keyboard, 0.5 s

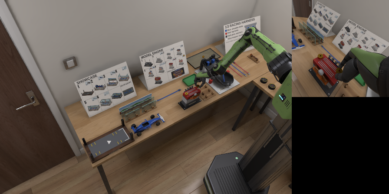R 389 1272 1169, -10 98 -15, -79 1 61, 10, tips 16 29 124, 15 63 126, 7 45 64, -10 42 57. Base. Camera 1447, 0 77 64, 100 0 0

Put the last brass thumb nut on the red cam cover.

> d5 f10 w6 k4 x10
